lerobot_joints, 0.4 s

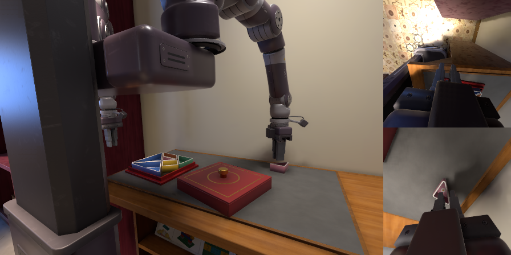R joints 14 72 17 67 0 23 -141, 494 -298 64, 0 0 -100, 80 60 0, 16. L joints 48 42 43 112 0 -16 36, 214 357 116, 0 0 -100, 99 -10 0, 16. Torso joints 886. Base. Camera -289 -400 300, 83 53 -15, 54 -84 -4
{"right_j1.pos": 14.3, "right_j2.pos": 72.3, "right_j3.pos": 17.4, "right_j4.pos": 67.5, "right_j5.pos": 0.2, "right_j6.pos": 23.0, "right_j7.pos": -141.1, "right_grip.pos": 17, "left_j1.pos": 47.6, "left_j2.pos": 41.5, "left_j3.pos": 42.7, "left_j4.pos": 111.8, "left_j5.pos": 0.4, "left_j6.pos": -16.4, "left_j7.pos": 36.0, "left_grip.pos": 17, "t1.pos": 886.4, "forward.pos": 0.0, "left.pos": 0.0, "turn_left.pos": 0.0}

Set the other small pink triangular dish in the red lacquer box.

{"right_j1.pos": 14.2, "right_j2.pos": 76.8, "right_j3.pos": 16.8, "right_j4.pos": 63.8, "right_j5.pos": 0.3, "right_j6.pos": 22.7, "right_j7.pos": -141.1, "right_grip.pos": 17, "left_j1.pos": 47.7, "left_j2.pos": 41.5, "left_j3.pos": 42.7, "left_j4.pos": 111.8, "left_j5.pos": 0.4, "left_j6.pos": -16.4, "left_j7.pos": 36.0, "left_grip.pos": 17, "t1.pos": 886.4, "forward.pos": -0.1, "left.pos": -0.1, "turn_left.pos": 0.0}
